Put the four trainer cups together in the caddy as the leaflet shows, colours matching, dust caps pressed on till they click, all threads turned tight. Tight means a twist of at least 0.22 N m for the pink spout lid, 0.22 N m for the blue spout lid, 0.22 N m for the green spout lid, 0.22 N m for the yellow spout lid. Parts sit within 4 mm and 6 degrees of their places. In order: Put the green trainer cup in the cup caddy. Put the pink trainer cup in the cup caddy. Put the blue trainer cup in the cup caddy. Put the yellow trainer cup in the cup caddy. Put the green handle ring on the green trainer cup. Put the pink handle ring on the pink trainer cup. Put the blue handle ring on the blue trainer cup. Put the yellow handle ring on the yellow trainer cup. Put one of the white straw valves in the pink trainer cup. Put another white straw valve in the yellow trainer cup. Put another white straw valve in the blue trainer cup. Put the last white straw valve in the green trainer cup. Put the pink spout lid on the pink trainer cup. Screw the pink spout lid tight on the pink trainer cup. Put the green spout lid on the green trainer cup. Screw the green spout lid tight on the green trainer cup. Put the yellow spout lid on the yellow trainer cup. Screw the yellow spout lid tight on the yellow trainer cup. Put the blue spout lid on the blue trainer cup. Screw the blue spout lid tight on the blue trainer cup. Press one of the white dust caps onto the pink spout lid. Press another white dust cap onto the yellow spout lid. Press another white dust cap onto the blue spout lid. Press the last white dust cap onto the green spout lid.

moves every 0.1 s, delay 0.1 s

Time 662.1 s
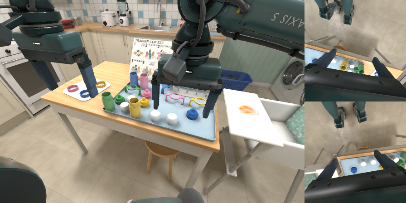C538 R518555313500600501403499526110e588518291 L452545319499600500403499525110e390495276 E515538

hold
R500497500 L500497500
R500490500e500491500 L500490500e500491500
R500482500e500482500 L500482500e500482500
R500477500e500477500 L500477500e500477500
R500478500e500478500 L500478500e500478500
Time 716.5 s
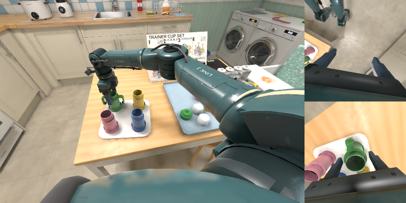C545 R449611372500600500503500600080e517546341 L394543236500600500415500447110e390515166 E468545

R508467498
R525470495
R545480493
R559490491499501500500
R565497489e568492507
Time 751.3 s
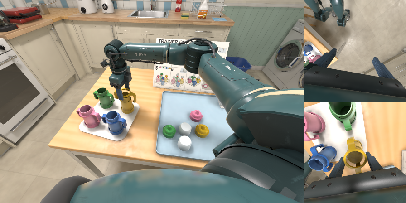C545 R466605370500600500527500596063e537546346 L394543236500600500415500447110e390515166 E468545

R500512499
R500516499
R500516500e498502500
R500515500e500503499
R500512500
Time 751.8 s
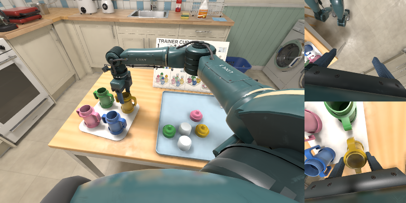C545 R466611370500600500527500596063e537548346 L394543236500600500415500447110e390515166 E468545

R500507500
hold
hold
R501501500500500500517
hold
hold
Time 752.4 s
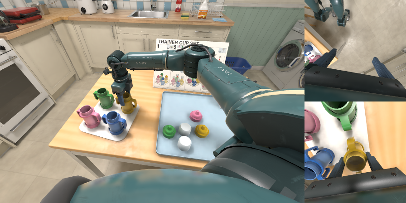C545 R466614369500600500527500596063e537550346 L394544236500600500415500447110e390516166 E468545

hold
hold
hold
hold
hold
hold
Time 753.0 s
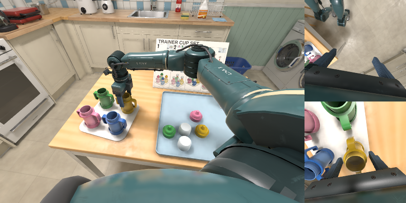C545 R466615369500600500527500596080e537550346 L394544236500600500415500447110e390515166 E468545

hold
R499493500
R500484500
R502473500
R506467501
R522469501500501500500
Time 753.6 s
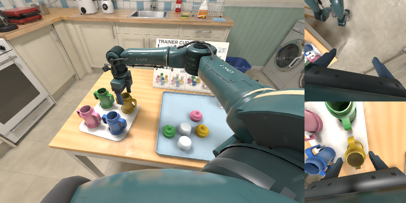C545 R467606369500600500527500596080e539545346 L394544236500600500415500447110e390515166 E468545

R540475502500502500500
R554483503500503500500
R561491503499504500500
R564495503499505500500
R564496502499506500500
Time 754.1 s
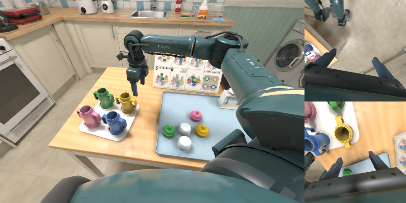C545 R492596371500600500532500595080e566542344 L394544236500600500415500447110e390516166 E468545

R564496502499507499500
R565497503499507499500
R564497503500507500500
R564497503500507500500
R565497503500507500500
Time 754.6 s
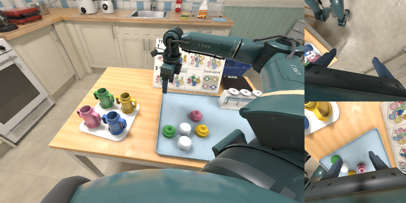C545 R526594373500600501544500590080e593542331 L394544236500600500415500447110e390516166 E468545

R563497503499507499500
R563497503499508499500
R564497504500508500500
R564497504500507500500
R564496504500507499500
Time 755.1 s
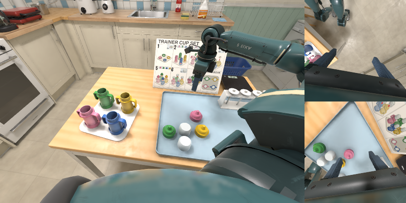C545 R558593374500600500555500584080e608541318 L394544236500600500415500447110e390516166 E468545

R564496503500507499500e517502474
R565497503500507500500e515503477
R564497504500506500500e511502482
R564497504500505499500e508500486
R565500504500505499500e506500490
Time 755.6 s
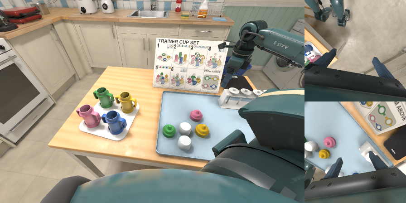C545 R596590376499600500566501575080e616541303 L394543236500600500415500447110e390515166 E468545

R561504504501504499500e504500495
R551513503501503499500e502500498
R535520502e501501501
R517520501500501499500e499501501
R505517500e501500501
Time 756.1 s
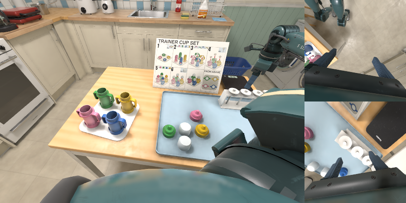C545 R621595377500600500570500572080e617541302 L394543236500600500415500447110e390515166 E468545

R500510500500500500500e500500500
Re500500500
hold
hold
hold
R499506500500500500460
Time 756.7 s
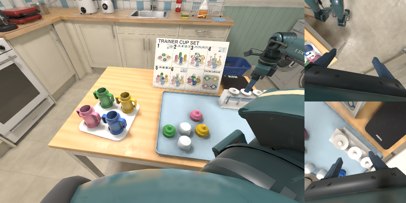C545 R622599377500600500570500572080e617541302 L394543236500600500415500447110e390515166 E468545

R498512499500500500460
R499514499500500500460
R500512499500500500462
R500508499
hold
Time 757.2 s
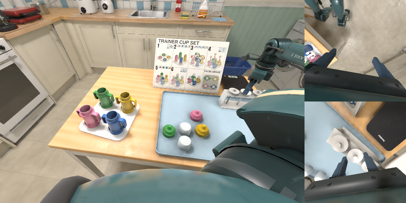C545 R622605377500600500570500572041e617541302 L394543236500600500415500447110e390515166 E468545

hold
R500500500
hold
hold
R500500500500500500470
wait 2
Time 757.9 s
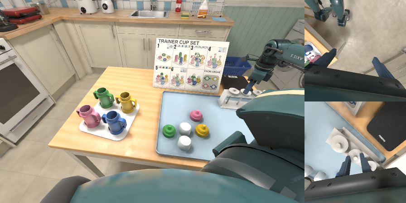C545 R622605377500600500570500572019e617541302 L394543236500600500415500447110e390515166 E468545

hold
hold
hold
R500496500
R500489500
R500479501
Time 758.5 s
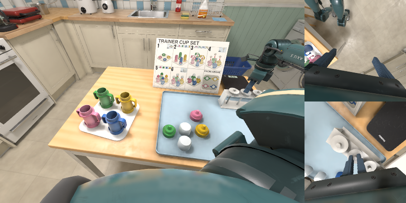C545 R622605377500600500570500572011e617541302 L394543236500600500415500447110e390515166 E468545

R500470501
R500464501
R500462500
R497462500
R493461499
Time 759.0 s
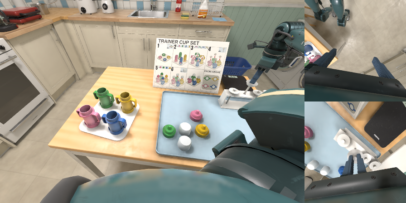C545 R622587377500600500570500572011e617540303 L394543236499600500415499447110e390515166 E468545

R480466497
R462472495500498500500e499503503 Le500499500
R447481492500496500500
R439489491499495500500
R436496489499495500500
